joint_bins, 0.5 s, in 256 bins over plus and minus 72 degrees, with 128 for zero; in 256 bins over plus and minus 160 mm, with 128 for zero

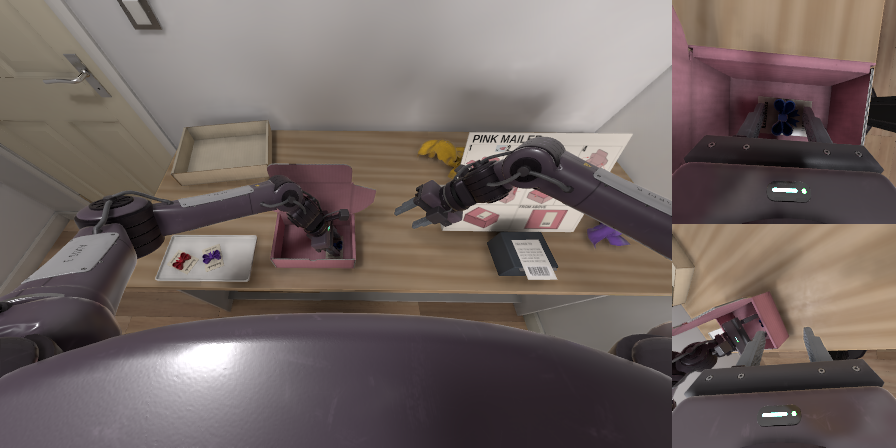R joints 57 70 -69 113 -59 4 148, 447 -192 1022, 13 50 -86, -31 -80 -51, 55. L joints 58 28 -91 85 -52 -10 46, 441 -1 867, -1 -40 -91, -100 1 0, 55. Torso joints 859. Base. Head 0 60. Camera 123 -1 1553, 50 0 -87, 0 -100 0

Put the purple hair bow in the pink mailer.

128 128 128 128 128 128 128 128 131 130 131 135 122 127 133 127 128 128 128 128 128 128
